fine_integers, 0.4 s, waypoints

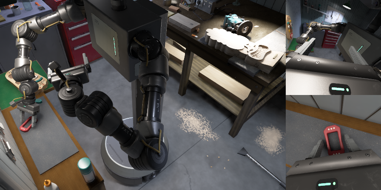R 593 -180 32, 43 25 -87, 49 -87 0, 69. L 359 131 549, -35 -94 -7, -93 34 12, 110. Base. Camera 534 790 1056, -42 -53 -74, -79 61 0
59255,-18040,3159,-28162,-7451,-7552,6921,35943,13100,54863,10589,-13382,8263,11000,0,0,0

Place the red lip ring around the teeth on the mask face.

59311,-17990,3152,-28157,-7457,-7560,2921,35940,13067,54866,10588,-13382,8263,11000,0,0,0
